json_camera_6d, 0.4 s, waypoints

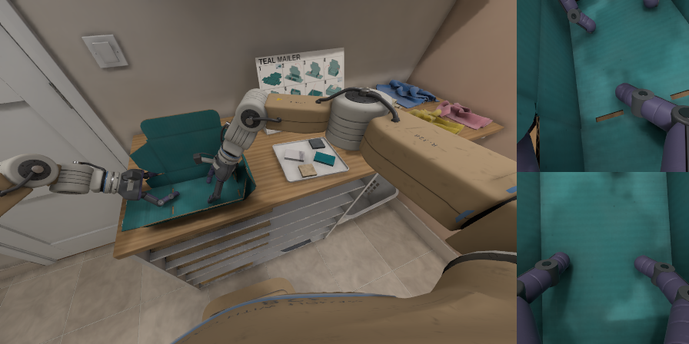R -158 56 562, -49 65 57, -24 -74 63, 62, tips 0 -40 146, 0 38 147. L -269 52 565, 76 15 63, 13 92 -37, 47, tips 0 20 141, 0 -44 146. Base. Camera 481, 0 -65 -76
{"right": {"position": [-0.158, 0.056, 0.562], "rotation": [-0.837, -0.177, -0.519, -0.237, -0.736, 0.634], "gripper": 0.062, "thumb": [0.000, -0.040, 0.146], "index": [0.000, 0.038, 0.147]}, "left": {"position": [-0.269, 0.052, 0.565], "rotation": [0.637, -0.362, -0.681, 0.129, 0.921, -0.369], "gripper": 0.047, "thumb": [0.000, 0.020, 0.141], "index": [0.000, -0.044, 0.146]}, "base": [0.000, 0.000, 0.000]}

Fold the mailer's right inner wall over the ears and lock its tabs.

{"right": {"position": [-0.134, 0.011, 0.503], "rotation": [-0.828, -0.189, -0.527, -0.228, -0.747, 0.625], "gripper": 0.111, "thumb": [0.000, -0.063, 0.146], "index": [0.000, 0.063, 0.147]}, "left": {"position": [-0.270, 0.062, 0.569], "rotation": [0.649, -0.358, -0.672, 0.124, 0.920, -0.371], "gripper": 0.059, "thumb": [0.000, 0.037, 0.146], "index": [0.000, -0.040, 0.146]}, "base": [0.000, 0.000, 0.000]}
